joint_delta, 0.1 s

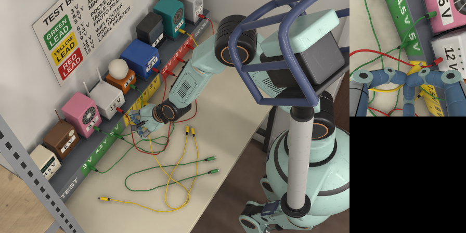R joints -26 28 123 35 -19 36, 507 214 127, 63 14 -77, 55 -77 31, 2, tips 0 -10 133, 6 3 129, -8 7 133. Torso joints 287. Base. Camera -164 806 1541, 34 -41 -84, -83 -55 -7

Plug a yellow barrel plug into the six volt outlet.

R518532500552444514498t500506496i498498499m506494494 B500500500
